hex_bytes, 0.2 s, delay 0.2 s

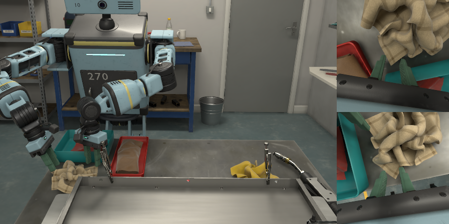R -406 628 1076, 38 92 -1, -2 0 -100, 29. L -270 625 1100, 0 100 0, -87 0 50, 33. Base. Camera 659, 0 36 93, 100 -1 0

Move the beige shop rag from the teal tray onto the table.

7F17F8851800800800BB880080185C800800800B38800800800
